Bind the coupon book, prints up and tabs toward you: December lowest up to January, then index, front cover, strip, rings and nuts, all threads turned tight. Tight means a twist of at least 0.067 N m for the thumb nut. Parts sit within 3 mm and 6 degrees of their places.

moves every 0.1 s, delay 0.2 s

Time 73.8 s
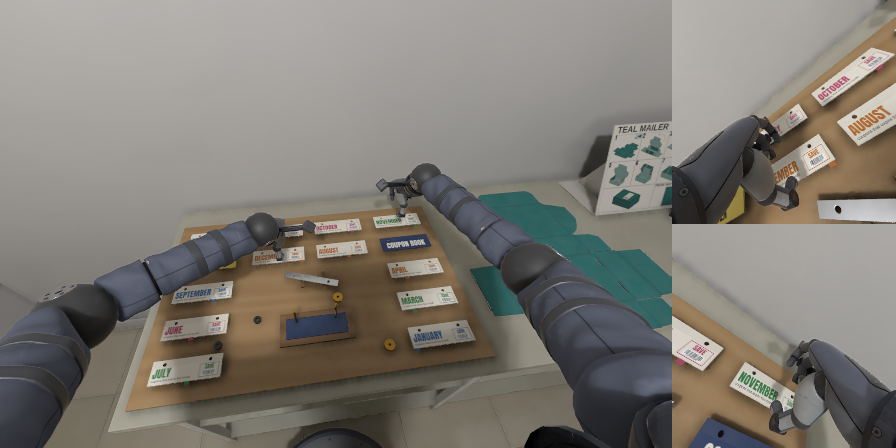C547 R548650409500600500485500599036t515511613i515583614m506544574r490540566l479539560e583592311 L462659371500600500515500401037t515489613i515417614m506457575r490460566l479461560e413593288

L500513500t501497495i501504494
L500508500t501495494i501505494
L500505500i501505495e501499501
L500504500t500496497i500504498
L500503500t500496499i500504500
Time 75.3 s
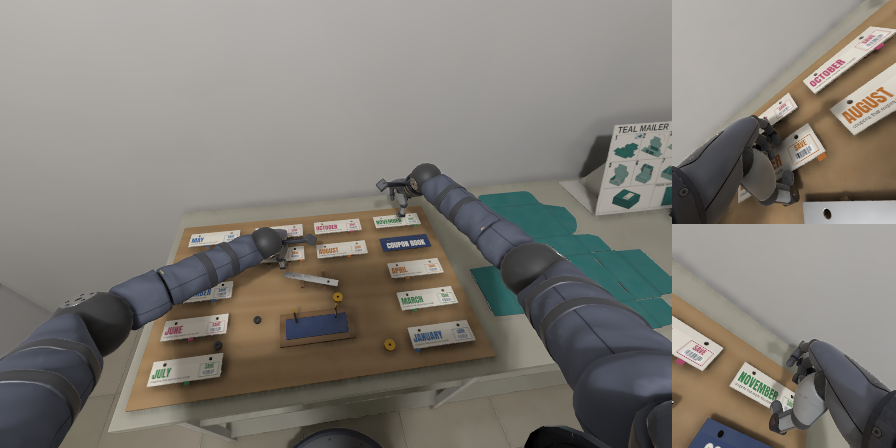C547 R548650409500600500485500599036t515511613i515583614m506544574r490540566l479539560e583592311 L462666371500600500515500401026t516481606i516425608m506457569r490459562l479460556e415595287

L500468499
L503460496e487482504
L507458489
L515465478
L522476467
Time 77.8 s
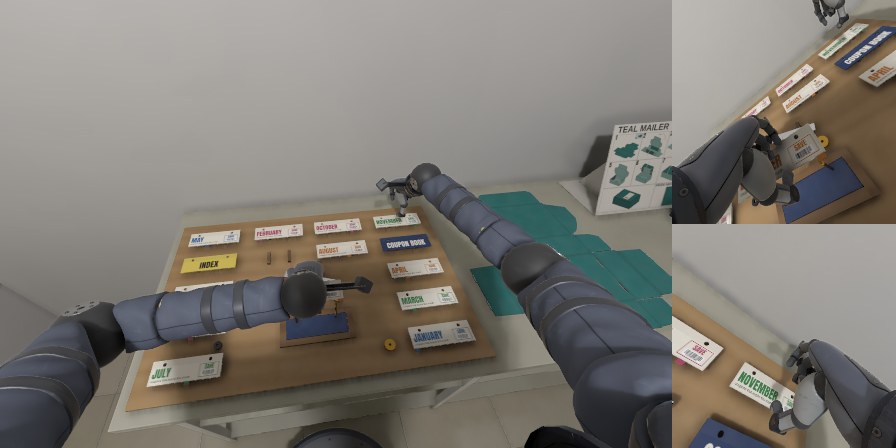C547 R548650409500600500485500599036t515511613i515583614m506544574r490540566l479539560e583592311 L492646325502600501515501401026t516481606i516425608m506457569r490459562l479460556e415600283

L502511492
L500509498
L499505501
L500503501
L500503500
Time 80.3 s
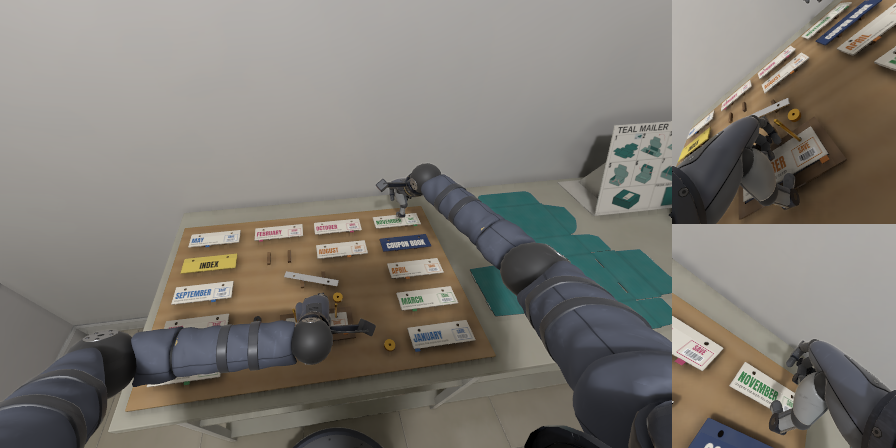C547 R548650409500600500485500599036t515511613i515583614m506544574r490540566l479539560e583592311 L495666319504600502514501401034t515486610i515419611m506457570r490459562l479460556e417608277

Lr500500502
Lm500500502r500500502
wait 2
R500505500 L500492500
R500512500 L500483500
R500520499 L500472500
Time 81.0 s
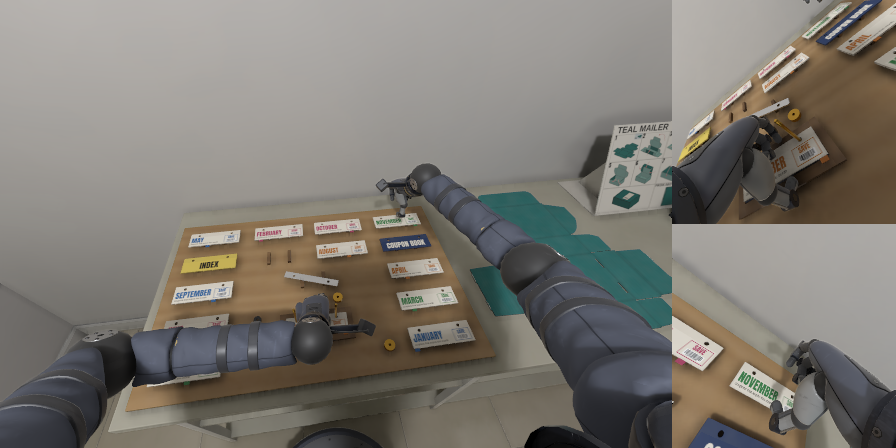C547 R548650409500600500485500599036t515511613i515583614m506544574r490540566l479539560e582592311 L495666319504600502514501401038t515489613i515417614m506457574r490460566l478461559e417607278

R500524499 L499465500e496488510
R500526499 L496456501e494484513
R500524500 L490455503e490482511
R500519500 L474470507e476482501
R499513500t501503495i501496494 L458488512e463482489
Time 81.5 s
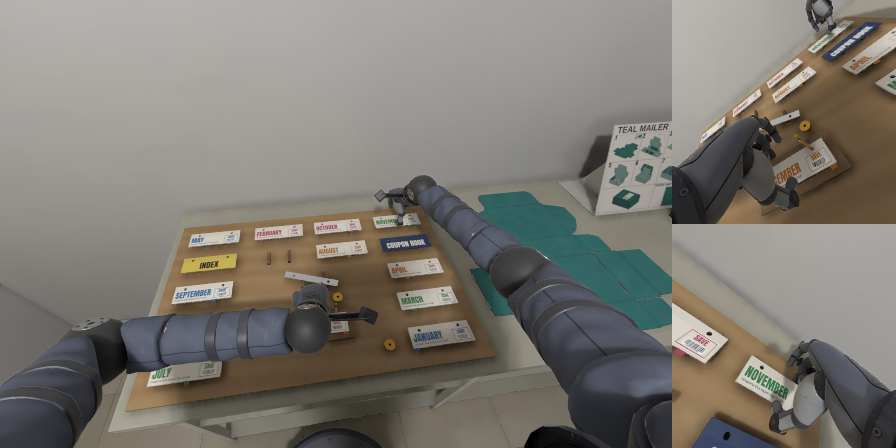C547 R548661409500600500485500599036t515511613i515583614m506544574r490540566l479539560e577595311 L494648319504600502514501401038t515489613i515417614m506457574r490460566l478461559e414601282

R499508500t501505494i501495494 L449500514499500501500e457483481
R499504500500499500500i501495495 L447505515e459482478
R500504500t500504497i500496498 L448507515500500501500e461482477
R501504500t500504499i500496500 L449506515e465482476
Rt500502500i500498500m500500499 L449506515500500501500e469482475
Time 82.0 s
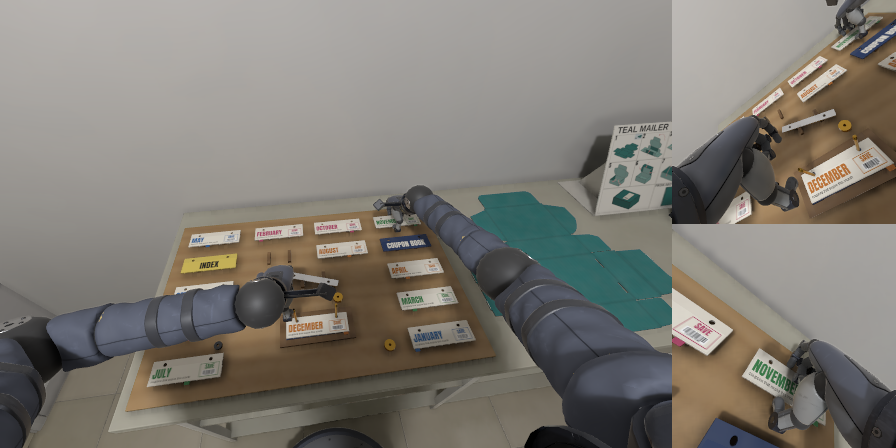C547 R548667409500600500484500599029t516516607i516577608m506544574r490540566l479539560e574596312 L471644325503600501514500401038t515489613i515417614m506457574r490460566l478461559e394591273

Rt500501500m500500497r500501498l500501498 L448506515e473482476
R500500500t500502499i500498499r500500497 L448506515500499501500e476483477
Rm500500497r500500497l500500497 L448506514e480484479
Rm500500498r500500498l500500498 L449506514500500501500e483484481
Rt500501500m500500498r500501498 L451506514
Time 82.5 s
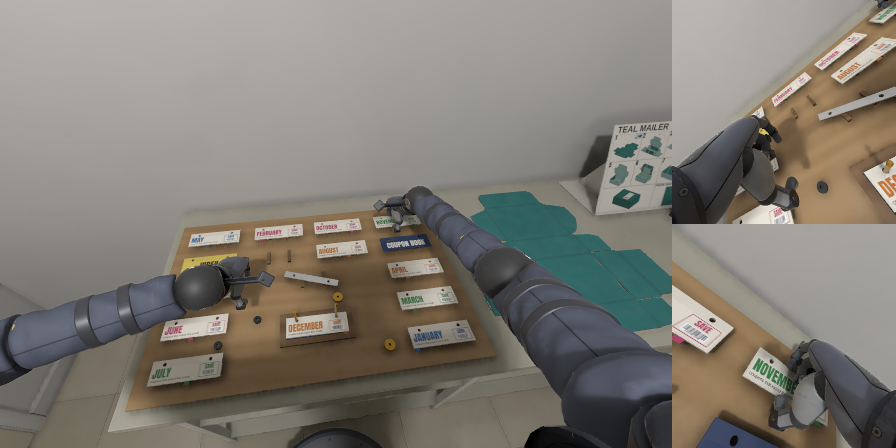C547 R548668409500600500484500599026t516518607i516575608m506544572r490540564l479540558e573596312 L443647333502600501515501401038t515489613i515417614m506457574r490460566l478461559e380582260

L456505513500500501500
L463504511
L473503508
L481502505
L490501503
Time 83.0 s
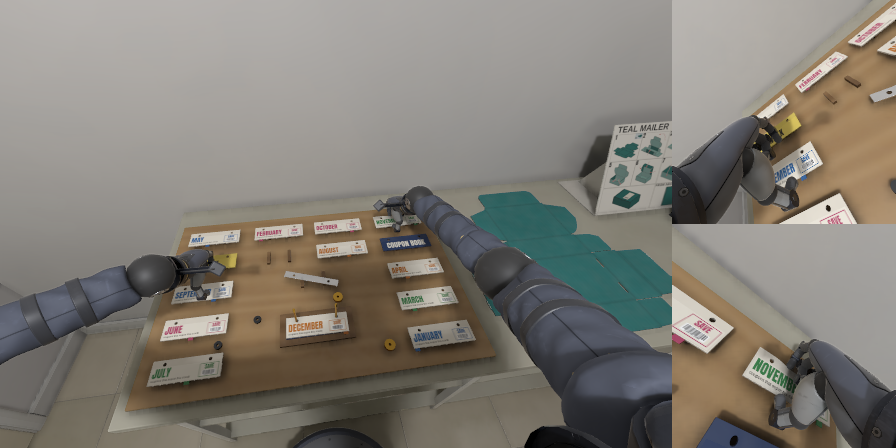C547 R548668409500600500484500599025t516519607i516575607m506544569r490541562l478539556e573595312 L419650339500600500515500401038t515489613i515417614m506457574r490460566l478461559e375576253

hold
hold
hold
R500498500
R500494500
R500489500
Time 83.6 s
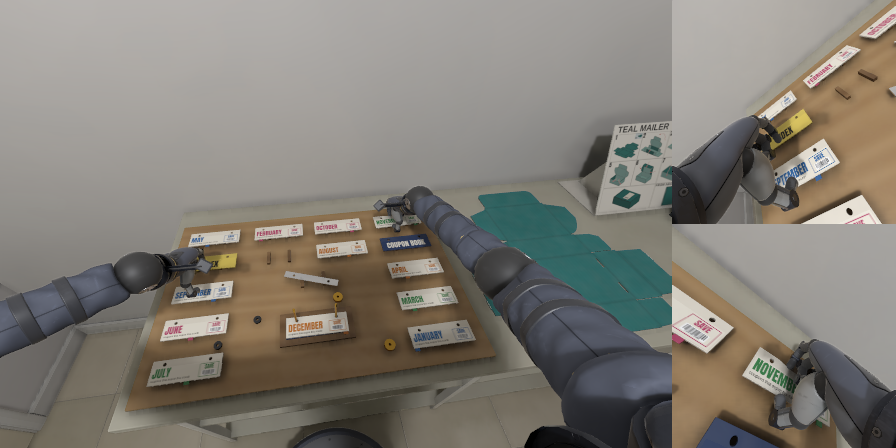C547 R548668409500600500484500599025t516519607i516575607m506544569r490541562l478539556e574595312 L416650340500600501515501401038t515489613i515417614m506457574r490460566l478461559e374576253

R500483499
R501473499
R500465499e520490499
R496457495
R489456487
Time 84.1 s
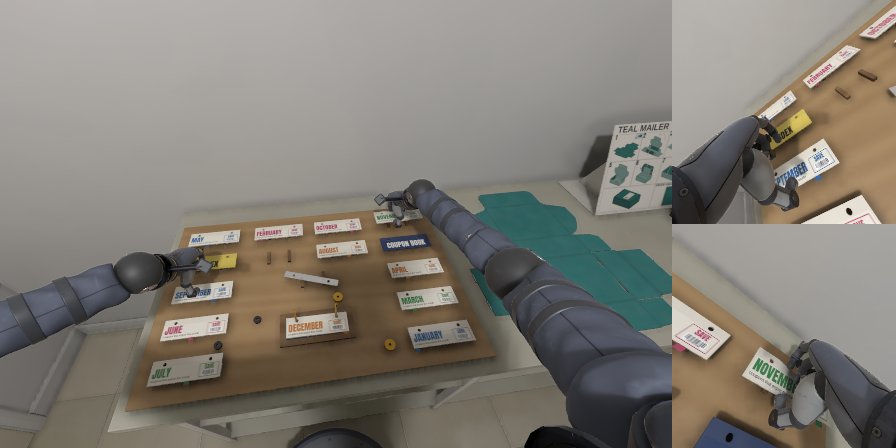C547 R548658409500600500484500599025t516519607i516575607m506544569r490541562l478539556e581593311 L416650340500600501515500401038t515489613i515417614m506457574r490460566l478461559e374576253

R479466475
R471479466
R467491461
R465498459
R464502459
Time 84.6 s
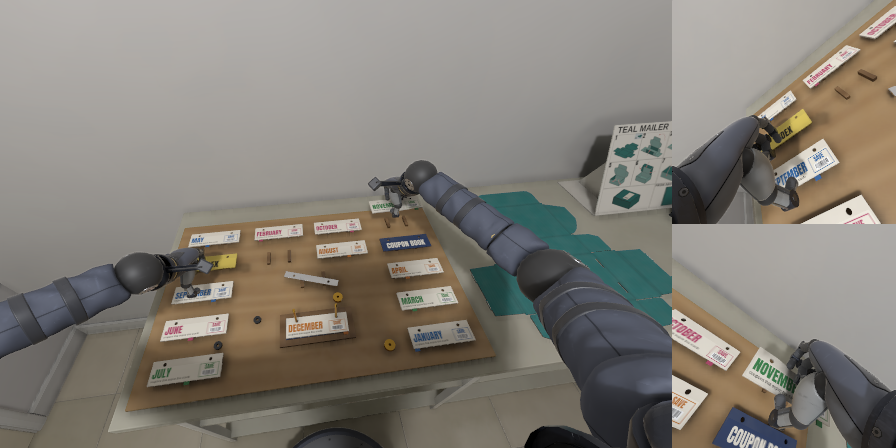C547 R539641397500600500484500599025t516519607i516575607m506544569r490541562l478539556e590594307 L416650340500600501515500401038t515489613i515417614m506457574r490460566l478461559e374576253

R464502459
R464502459e496511494
R465502459e494510495
R465502459
R465502459
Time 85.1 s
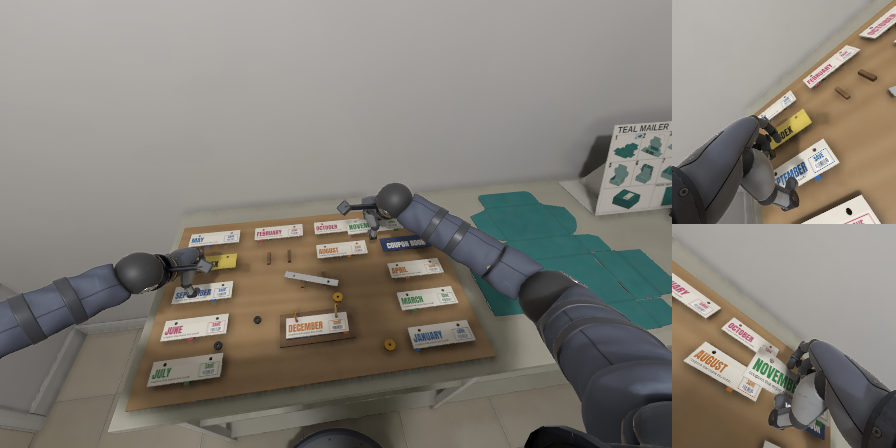C547 R520642375500600500484500599025t516519607i516575607m506544569r490541562l478539556e590601302 L416650340500600501515500401038t515489613i515417614m506457574r490460566l478461559e374576253

R465501459
R465501459
R465502459
R466502461e478512497
R470501465e479509498
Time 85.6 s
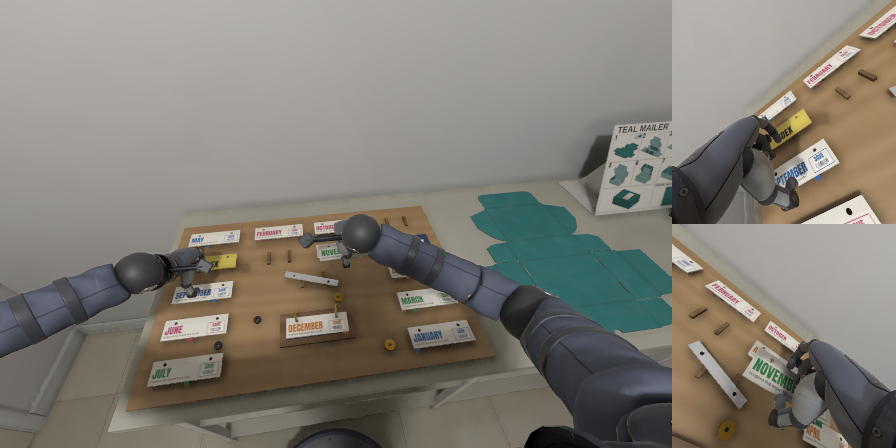C547 R502643352500600500484500599025t516519607i516575607m506544569r490541562l478539556e580609299 L416650340500600501515501401038t515489613i515417614m506457574r490460566l478461559e374576253

R476501471
R482501478
R487500485
R493500492
hold
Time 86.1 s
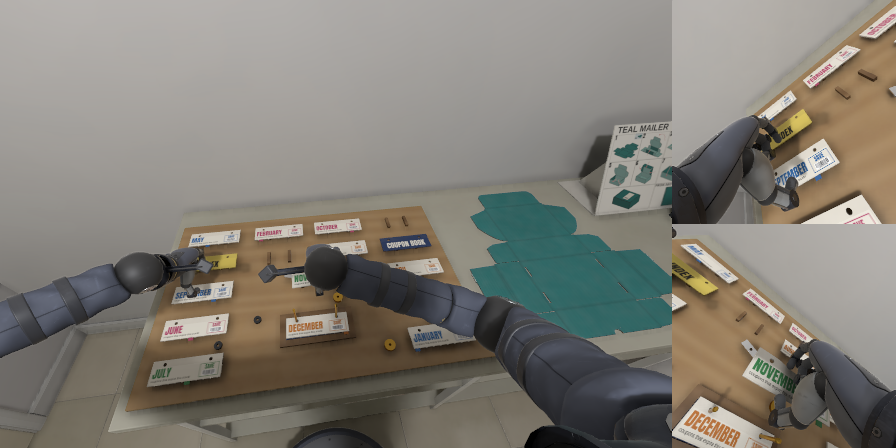C547 R490643337500600500484500599025t516519607i516575607m506544569r490541562l478539556e571613298 L416650340500600501515501401038t515489613i515417614m506457574r490460566l478461559e375576253

hold
hold
R500501493
R499503485500500501500
R497506475
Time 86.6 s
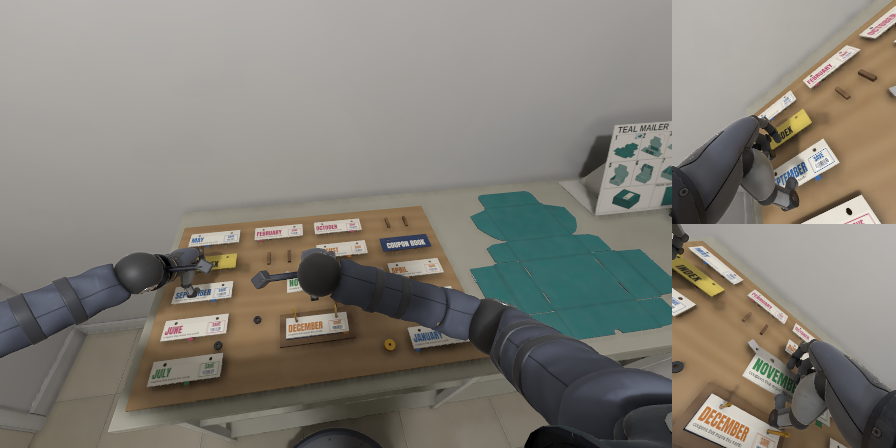C547 R488643334500600500484500599025t516519607i516575607m506544569r490541562l478539556e571613297 L416650340500600501515500401038t515489613i515417614m506457574r490460566l478461559e374576253

R497508469
R496509467500500501500
R497509471e500508489
R498510482e501504493
R500511493499500500500e501502496
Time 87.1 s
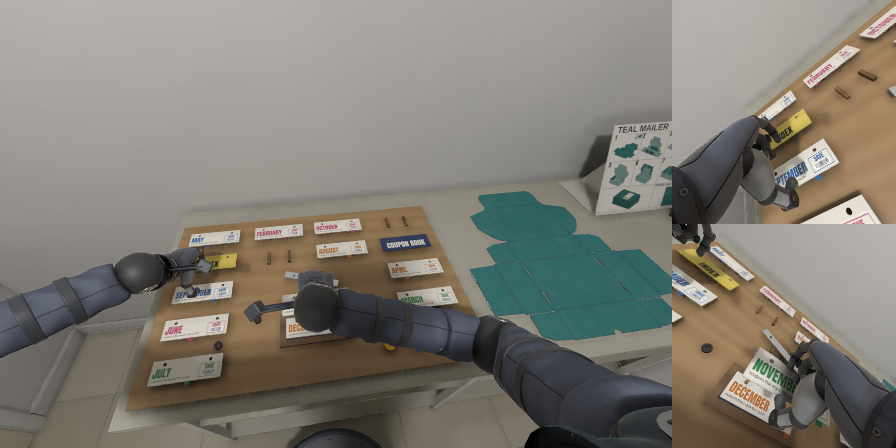C547 R487647321498600500484500599025t516519607i516575607m506544569r490541562l478539556e571617292 L416650340500600501515501401038t515489613i515417614m506457574r490460566l478461559e374576253

R500508499
R501505500 L501500500499500500500
R500503500
R500503500 L500500500
R500503500
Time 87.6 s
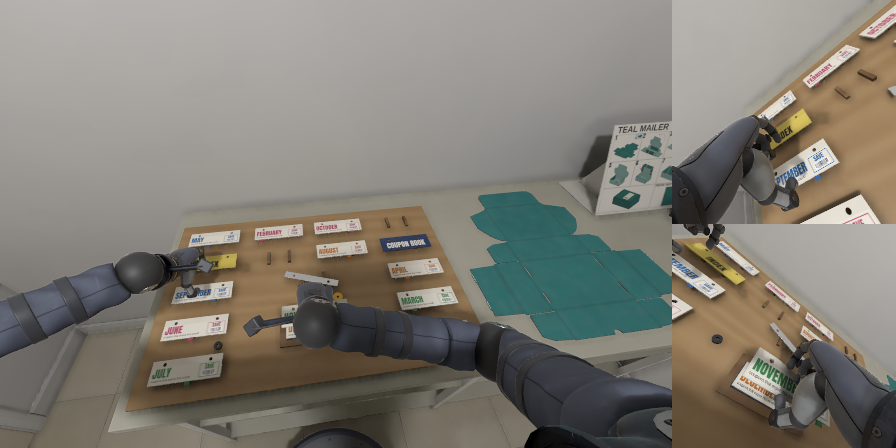C547 R487651318498600499484501599025t516519607i516575607m506544569r490541562l478539556e572619289 L416650340500600500515500401038t515489613i515417614m506457574r490460566l478461559e375576253

R500504500
R500504500
R501504500
R501503500
hold
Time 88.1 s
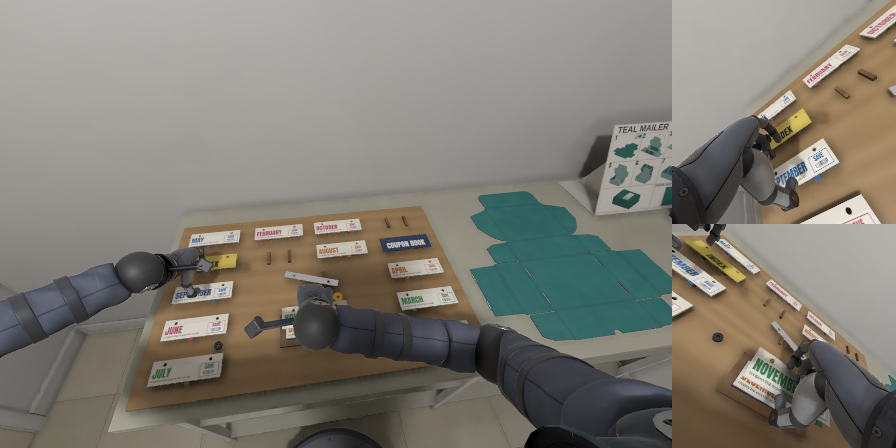C547 R487653318498600499484501599025t516519607i516575607m506544569r490541562l478539556e572619288 L416650340500600500515500401038t515489613i515417614m506457574r490460566l478461559e375576253

hold
hold
R500506500
R500512500
R500519500
R500522500500500501500
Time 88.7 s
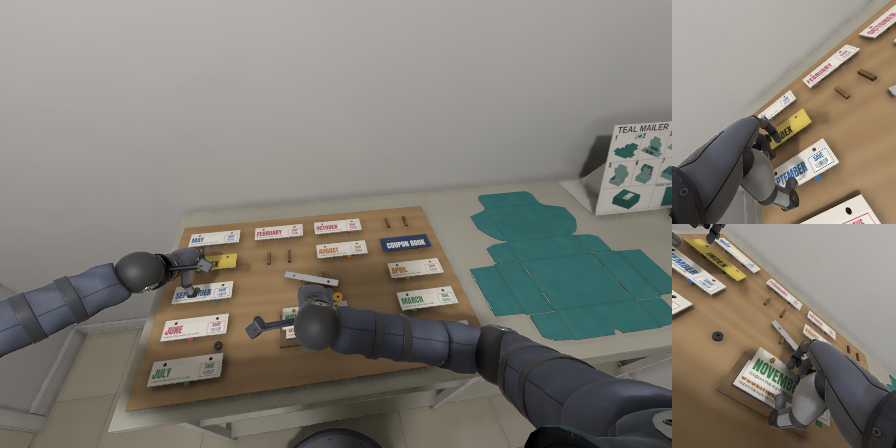C547 R487655318498600499484501599025t516519607i516575607m506544569r490541562l478539556e572620288 L416650340500600500515500401038t515489613i515417614m506457574r490460566l478461559e375576253

R500520500i500499500
R501515499t500499500i500501500
R500508500t500498500i500502500
R500503500t499496502i499504501
Rt499496503i499504504
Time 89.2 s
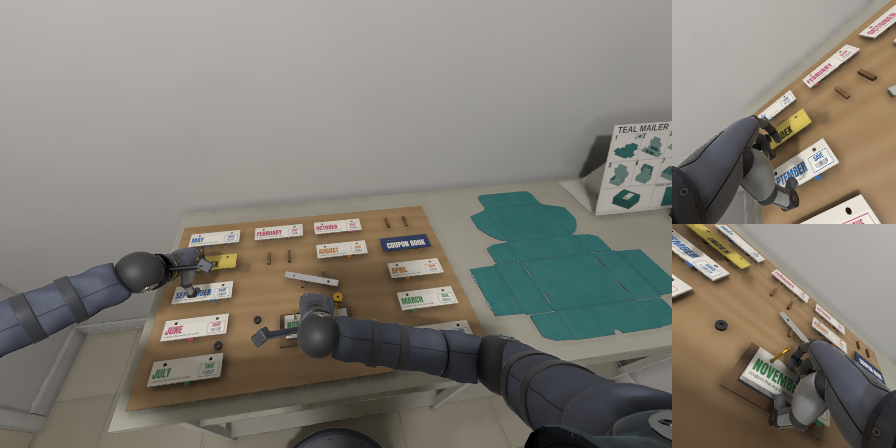C547 R487665318497600499484501599026t516518607i516576608m506544569r490541562l478539556e573622285 L416650340500600500515500401038t515489613i515417614m506457574r490460566l478461559e375576253

Rt499494506i499505506m500500502r500500502l500500502
Rm500500503
Rm500500504
Rr500500502l501500501
Rl501500501
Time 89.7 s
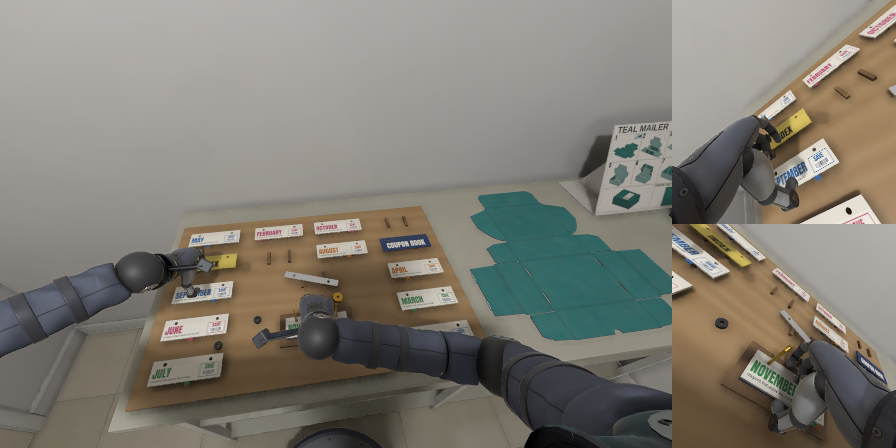C547 R487665318497600499484501599036t515512612i515582613m506544571r490541563l478539558e573622285 L416650340500600500515500401038t515489613i515417614m506457574r490460566l478461559e375576253

Rm500500501
Rr500499501l500500501
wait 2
R500492500e501497505
R500483500e500496507
R501472500e499495509
R501464501e497494510
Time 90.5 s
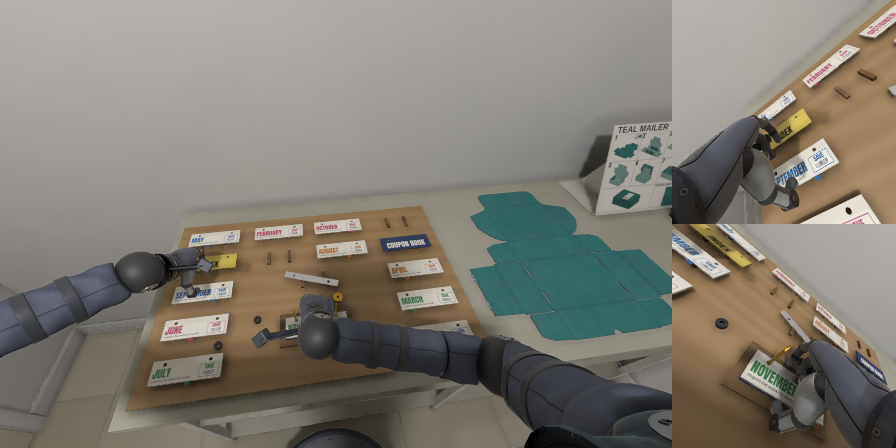C547 R487663318497600499484501599037t515511613i515582614m506544574r490540566l479539560e573621286 L416650340500600500515500401038t515489613i515417614m506457574r490460566l478461559e375576253

R501457506e495491515
R502456514
R505472530
R507491546
R509503554500500499500
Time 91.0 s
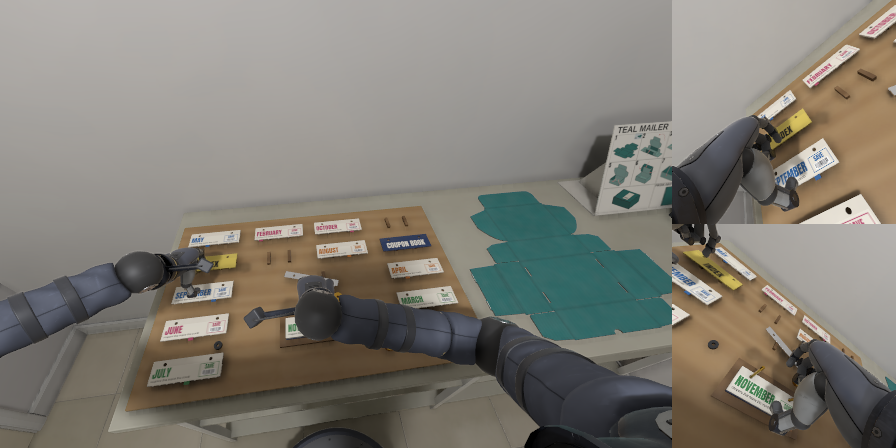C547 R487643322497600499484500599037t515511613i515582614m506544574r490540566l479539560e571616294 L416650340500600500515500401038t515489613i515417614m506457574r490460566l478461559e375576253

R509505554e504486515
R509506554e502485515
R509506554501501500500e499486514
R509506553e496487514
R508506553501500500500
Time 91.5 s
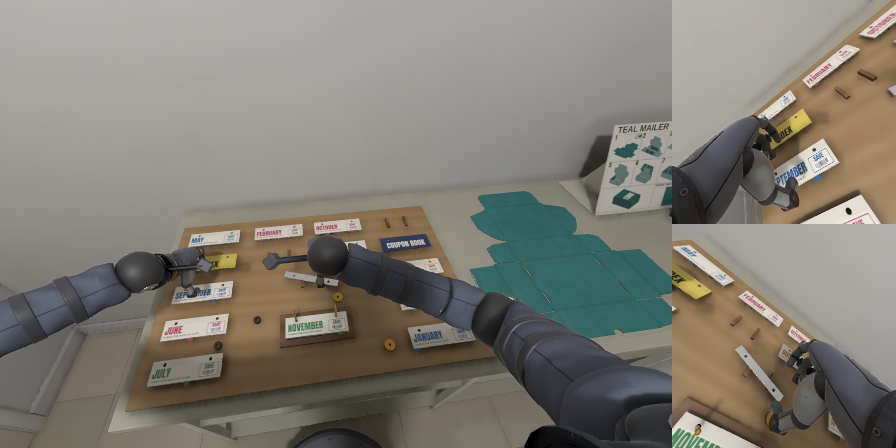C547 R491644350498600498484501599037t515511613i515582614m506544574r490540566l479539560e572609301 L416650340500600500515500401038t515489613i515417614m506457574r490460566l478461559e375576253

R508507554
R508507554
R509506553501500499500
R508506551
R507505546
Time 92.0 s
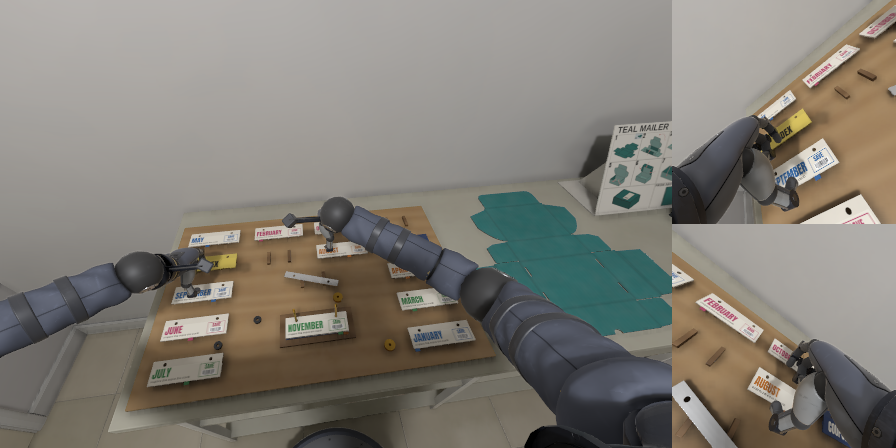C547 R495648379499600499484501599037t515511613i515582614m506544574r490540566l479539560e565601309 L416650340500600500515500401038t515489613i515417614m506457574r490460566l478461559e375576253

R506505539
R505503529
R503503519
R501502509
R500500503
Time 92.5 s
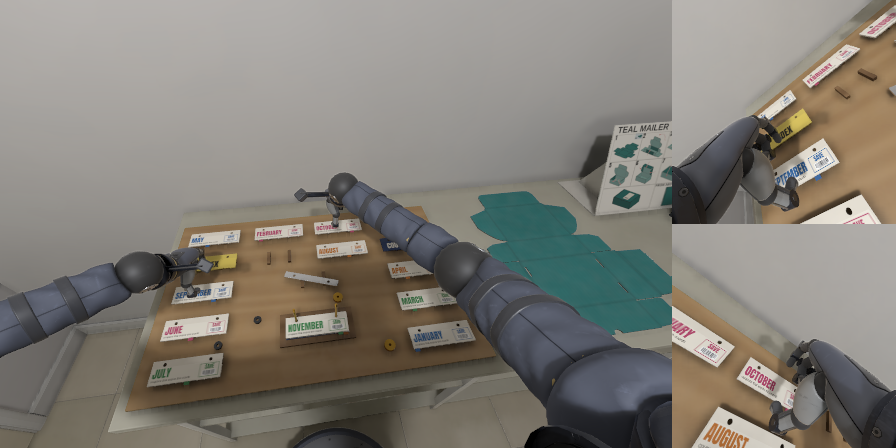C547 R498650399499600499484501599037t515511613i515582614m506544574r490540566l479539560e554593314 L416650340500600500515500401038t515489613i515417614m506457574r490460566l478461559e375576253

hold
hold
R500506499
R500513500
R500520500
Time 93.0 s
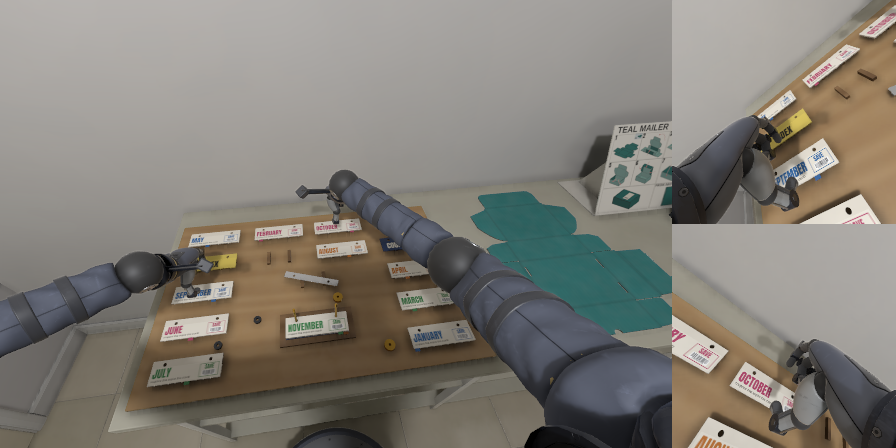C547 R498651401499600500484500599037t515511613i515582614m506544574r490540566l479539560e553593314 L416650340500600500515500401038t515489613i515417614m506457574r490460566l478461559e375576253

R500523500
R500525499
R500523500
R500518500
R500513500t500504495i501496494
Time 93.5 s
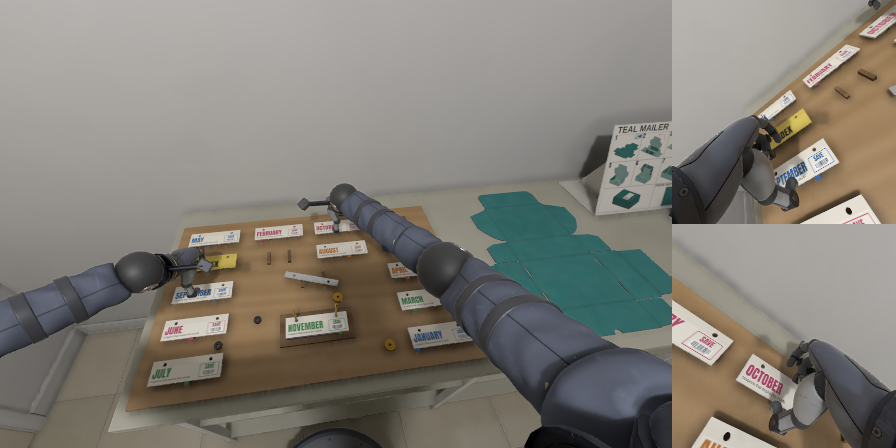C547 R498661401499600500484500599037t515511613i515582614m506544574r490540566l479539560e549594313 L416650340500600500515500401038t515489613i515417614m506457574r490460566l478461559e375576253

R500508500t501505494i501495494
R500505500t501505494i501496495
R500504500t501504497i501496498
R500504500t500504499i500496500
R500502500t500501500i500498500m500500499
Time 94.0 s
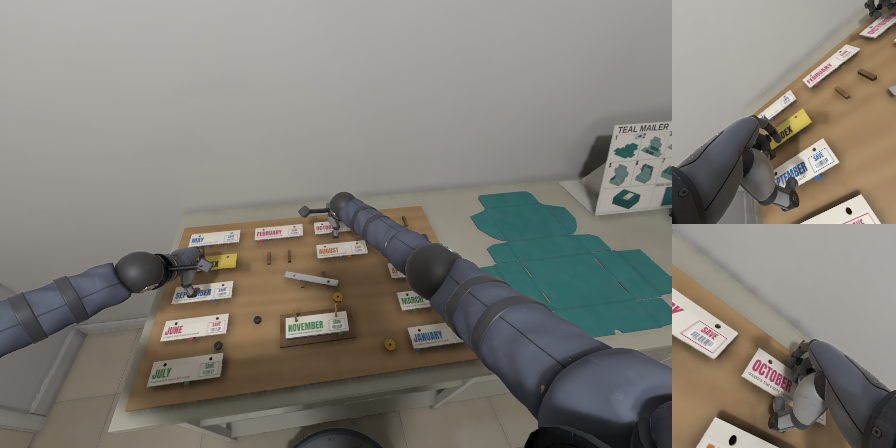C547 R498667401500600500484500599028t516517607i516577607m506544574r490540566l479539560e543594312 L416650340500600500515500401038t515489613i515417614m506457574r490460566l478461559e375576253

Rt500501500m500500498r500500498l500500498
Rt500502499i500498499m500500497
Rm500500497r500500497l500500497
Rt500502500m500500497r500501498
R500497500
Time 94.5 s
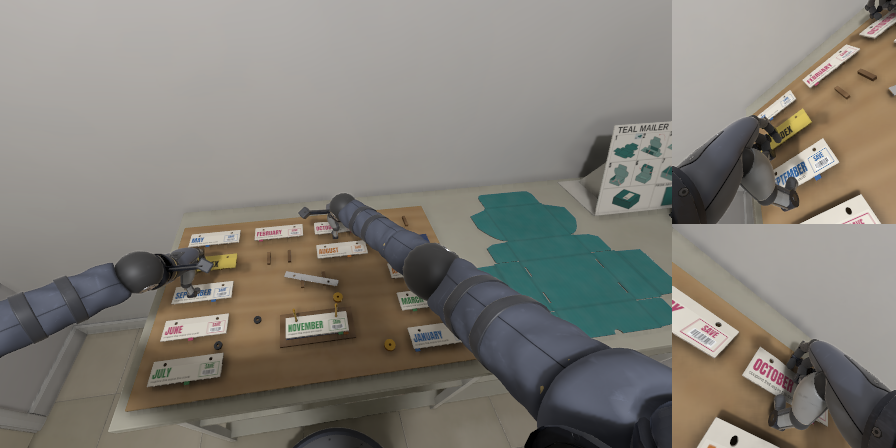C547 R498668401499600500484500599026t516519606i516575607m506544571r490540563l478539557e543594312 L416650340500600500515500401038t515489613i515417614m506457574r490460566l478461559e375576253

R500494500
R501488500
R501481500
R500471500e520497505
R499462498e523495506
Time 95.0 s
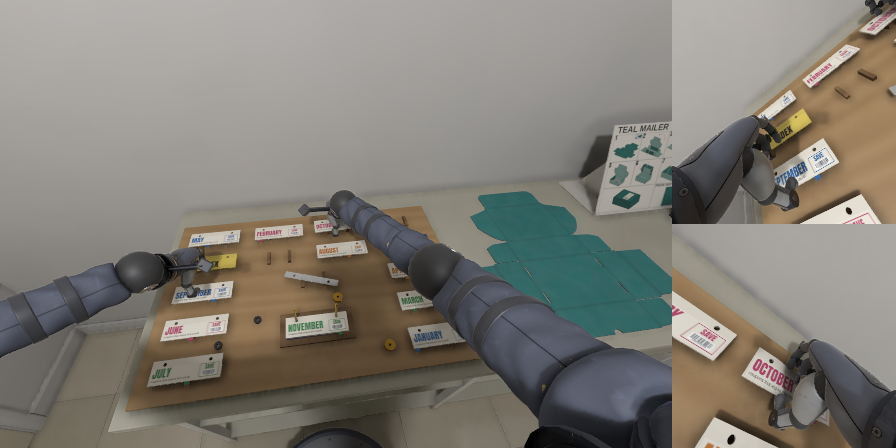C547 R498663401500600500484500599026t516519607i516575607m506544569r490541562l478539556e547595312 L416650340500600500515500401038t515489613i515417614m506457574r490460566l478461559e375576253

R498455489e528497504
R496455477
R493469462
R490484450
R489497444
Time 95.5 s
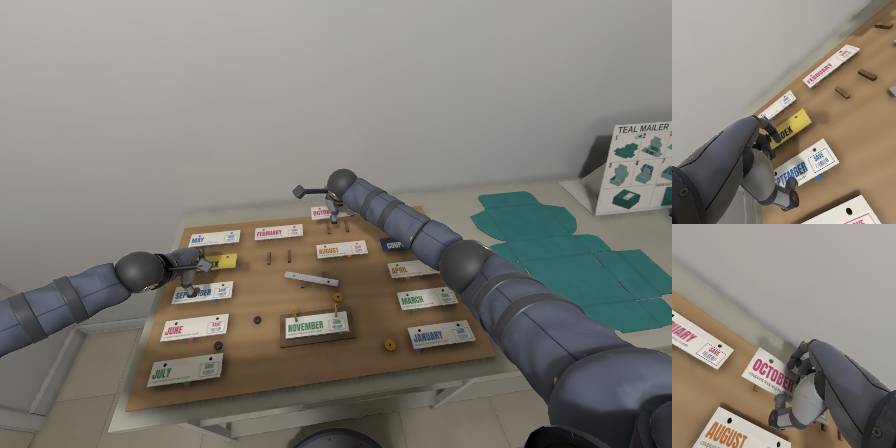C547 R497644394499600500485499599026t516519607i516575607m506544569r490541562l478539556e558594314 L416650340500600500515500401038t515489613i515417614m506457574r490460566l478461559e375576253

R489501443e516518485
R489504443e512516486
R489504444
R488504443
R488503444
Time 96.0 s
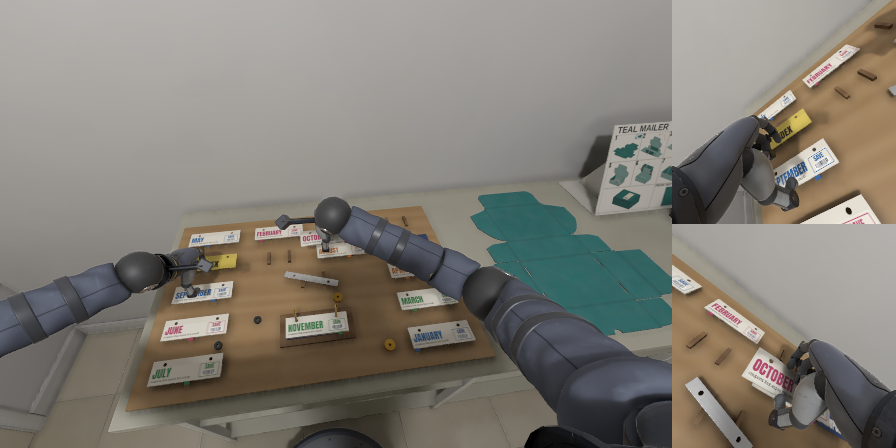C547 R492642365499600500485499599026t516519607i516575607m506544569r490541562l478539556e569603307 L416650340500600500515500401038t515489613i515417614m506457574r490460566l478461559e375576253

R489503450
R491503458e498510490
R493502468
R495501479
R498501489
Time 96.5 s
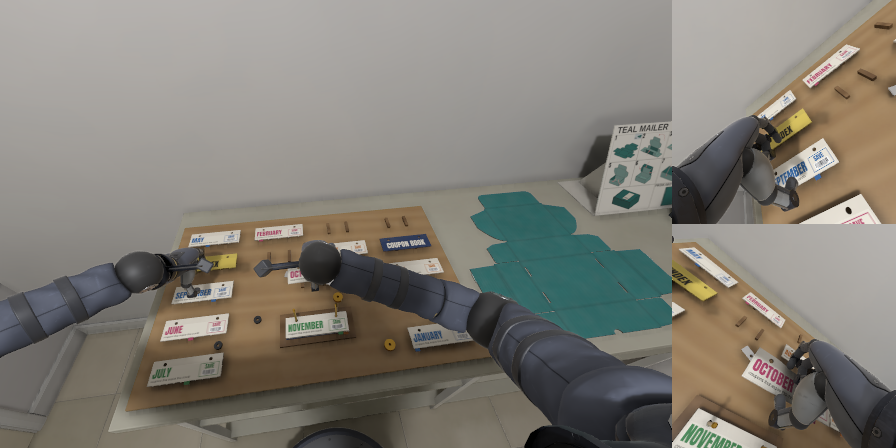C547 R488643339499600500484500599026t516519607i516575607m506544569r490541562l478539556e570611299 L416650340500600500515500401038t515489613i515417614m506457574r490460566l478461559e375576253

hold
hold
hold
R499502493
R499504485
R499506475499500501500
